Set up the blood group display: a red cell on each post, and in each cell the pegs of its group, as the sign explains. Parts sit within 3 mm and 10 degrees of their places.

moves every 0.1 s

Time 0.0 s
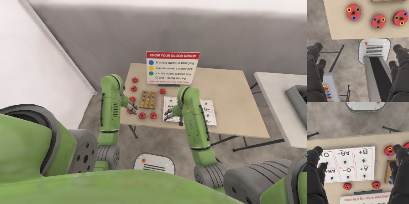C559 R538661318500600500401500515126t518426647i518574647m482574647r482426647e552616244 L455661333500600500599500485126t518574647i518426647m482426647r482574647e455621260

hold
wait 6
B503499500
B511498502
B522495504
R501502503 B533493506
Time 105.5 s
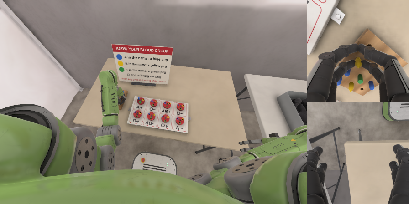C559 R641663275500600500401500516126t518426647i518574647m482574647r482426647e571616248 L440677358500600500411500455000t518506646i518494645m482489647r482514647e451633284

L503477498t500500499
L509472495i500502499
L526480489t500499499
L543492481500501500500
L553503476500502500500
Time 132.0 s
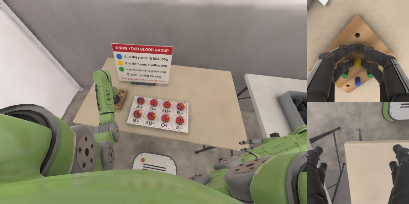C559 R641662275500600500401500516126t518426647i518574647m482574647r482426647e571615248 L430679360500600500416500446000t518506647i518492647m482486646r482514646e448633286

L500495500t500492496i500512494m500515495r500485495
L500489500t500488495i500516493m500518493r500482493
L499486499t500495498i500506497m500508497r500491497
L503481498t500498499i500503499m500505498r500494498
L508473497t500499499
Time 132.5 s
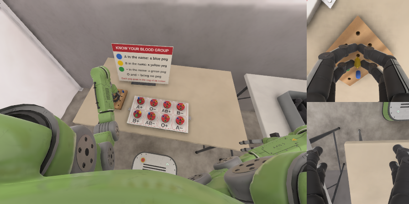C559 R641662275500600500401500516126t518426647i518574647m482574647r482426647e571615248 L431673359500600500416500446000t518505646i518493646m482487646r482512647e448631287

L521475492500501500500m500506498
L540487485500502500500
L553500480500503500500
L558508479499504499500
L559510478499504499500
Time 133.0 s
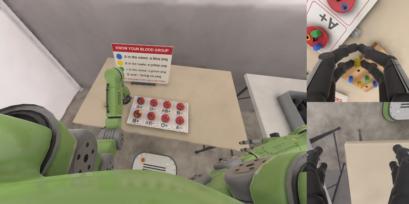C559 R641662275500600500401500516126t518426647i518574647m482574647r482426647e571615248 L455668351500600501413500450000t518506646i518493646m482487647r482512647e454632280

L560508476500503499500
L559504474500501499500
L559498472500499499500
L558493471499497499500
L556491471499496499500
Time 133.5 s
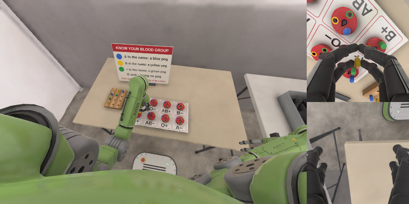C559 R641662275500600500401500516126t518426647i518574647m482574647r482426647e571615248 L487667337500600501414500449000t518506646i518493646m482487647r482512647e460634271

L552494473499496499500
L545502476500497499500
L533510482500498499500
L519516490
L508515496
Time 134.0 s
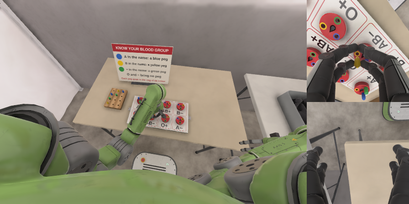C559 R641662275500600500401500516126t518426647i518574647m482574647r482426647e571615248 L504671328500600501416500446000t518506646i518493646m482487647r482512647e464635269

L502509498
hold
L499500500
hold
L499501500
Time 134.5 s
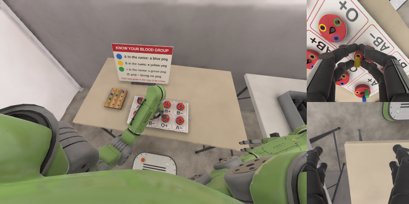C559 R641662275500600500401500516126t518426647i518574647m482574647r482426647e571615248 L505672328500600501416501446000t518506646i518493646m482487647r482512647e464637269

L499503500
L499504500
L499505500
L499507499
L499507499
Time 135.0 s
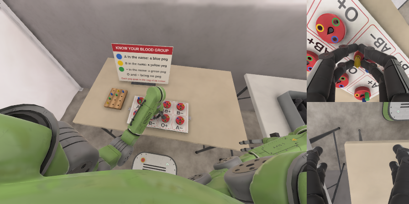C559 R641662275500600500401500516126t518426647i518574647m482574647r482426647e571615248 L504675328500600501416501446000t518506646i518493646m482487647r482512647e464638268

L499507499
L500507500
L500506500
hold
hold
Lr500494498
